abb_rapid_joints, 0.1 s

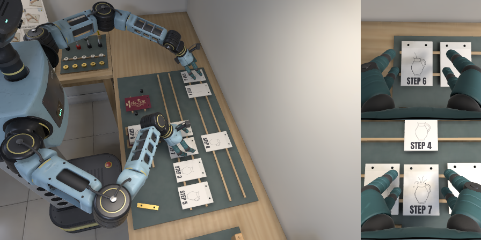R joints 78 46 -91 111 -136 71 -17, 557 -149 861, 58 0 -82, 0 -100 0, 78, tips 19 -47 131, 19 47 131, -19 48 131, -19 -47 131. L joints 93 36 -107 67 -102 49 -51, 704 253 882, 55 0 -84, -1 -100 0, 86, tips 19 51 132, 19 -51 131, -19 -51 132, -19 51 131. Torso joints 639. Base. Camera 384 -607 1711, 17 55 -82, 97 -23 5
T_ROB_R: MoveAbsJ [77.5,45.7,-91.1,110.6,-135.6,70.8,-16.7], vmax, fine, tool0;
T_ROB_R: g_MoveTo 78.3;
T_ROB_R: Set_thumb [18.6,-47.2,131.1];
T_ROB_R: Set_index [18.6,47.3,131.3];
T_ROB_R: Set_middle [-18.6,47.7,131.0];
T_ROB_R: Set_ring [-18.6,-47.2,131.0];
T_ROB_L: MoveAbsJ [93.3,35.9,-107.4,66.7,-102.1,48.9,-51.0], vmax, fine, tool0;
T_ROB_L: g_MoveTo 86.0;
T_ROB_L: Set_thumb [18.6,51.4,131.5];
T_ROB_L: Set_index [18.6,-50.8,131.3];
T_ROB_L: Set_middle [-18.6,-50.9,131.5];
T_ROB_L: Set_ring [-18.6,51.0,131.4];
Set_torso [639.4];
Set_base [0.0,0.0,0.0];

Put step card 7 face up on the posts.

T_ROB_R: MoveAbsJ [77.5,45.8,-91.1,110.7,-135.6,70.8,-16.7], vmax, fine, tool0;
T_ROB_R: g_MoveTo 78.4;
T_ROB_R: Set_thumb [18.6,-46.9,131.1];
T_ROB_R: Set_index [18.6,47.7,131.2];
T_ROB_R: Set_middle [-18.6,47.5,130.6];
T_ROB_R: Set_ring [-18.6,-47.2,130.5];
T_ROB_L: MoveAbsJ [90.1,34.4,-107.2,61.3,-102.2,44.6,-53.8], vmax, fine, tool0;
T_ROB_L: g_MoveTo 86.5;
T_ROB_L: Set_thumb [18.6,51.6,131.5];
T_ROB_L: Set_index [18.6,-51.2,131.2];
T_ROB_L: Set_middle [-18.6,-51.3,131.5];
T_ROB_L: Set_ring [-18.6,51.4,131.3];
Set_base [-0.2,-0.2,0.0];
